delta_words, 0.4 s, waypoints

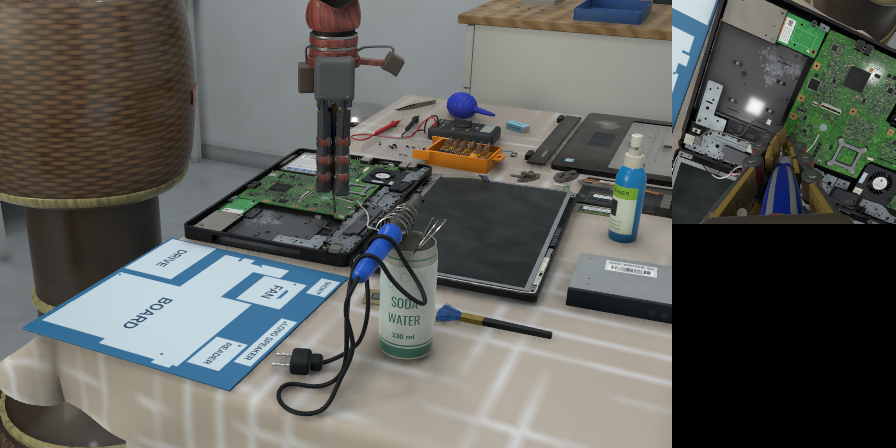R -2 395 1098, 0 100 0, -4 0 100, 11. Base. Camera 457, 0 39 92, 100 -1 0

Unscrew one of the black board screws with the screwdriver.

R down 1 ccw 3 close 9 B500500500
